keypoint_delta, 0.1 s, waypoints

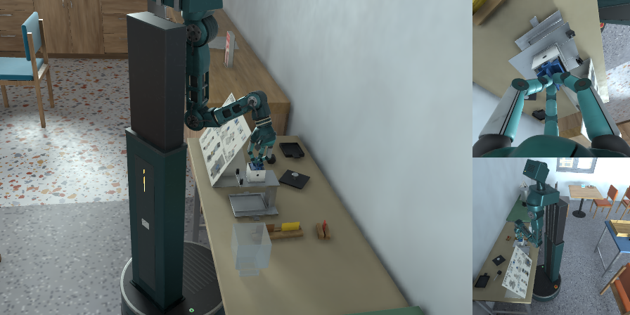R 163 888 1478, -6 99 11, -67 -12 73, 0, tips 0 -5 151, 9 5 152, -6 3 151. Base. Camera 1114, 4 51 86, 100 -8 0

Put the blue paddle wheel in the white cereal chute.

R498503507537504451472499523t500530476i460477458m538478459 B500500500
